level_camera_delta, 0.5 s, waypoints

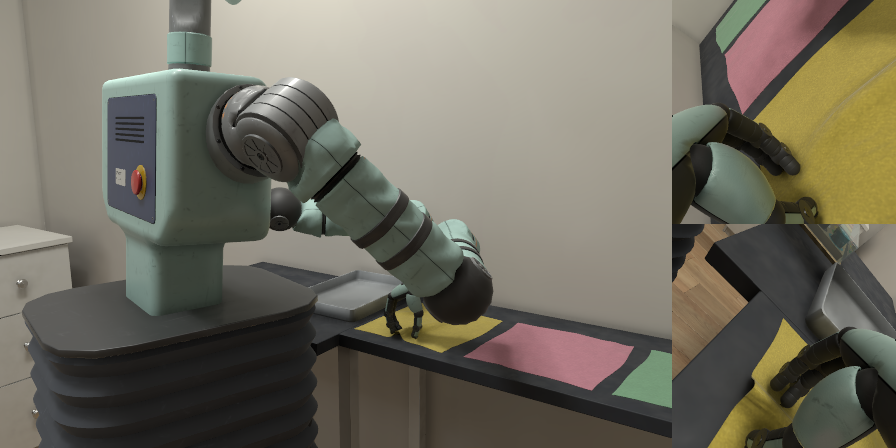R 122 416 1130, 0 100 0, -74 0 67, 31, tips 12 17 105, 18 62 106, 4 58 105. L 231 417 1255, 0 100 0, -79 0 61, 25, tips 13 -22 103, 17 -53 103, 3 -66 104. Base. Camera 429, 0 18 98, 100 2 0

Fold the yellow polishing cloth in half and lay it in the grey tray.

R501501500500500500486t500509500i500499500m500491500 L502501499500500500494t500494502i500504503m500500501 B500500500
